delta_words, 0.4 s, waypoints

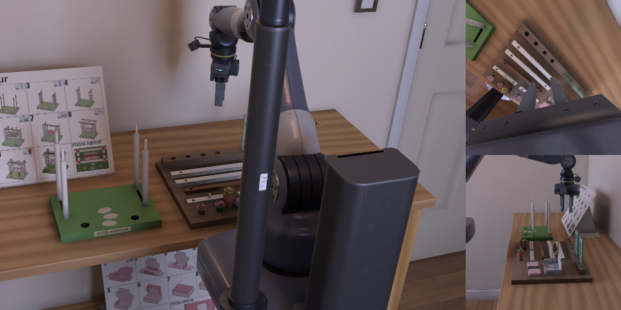R 23 788 1718, 0 100 0, 11 0 99, 30. Base. Camera 1021, 4 49 87, 100 -8 0

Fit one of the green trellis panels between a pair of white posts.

R right 105 down 33 away 75 ccw 27 B500500500
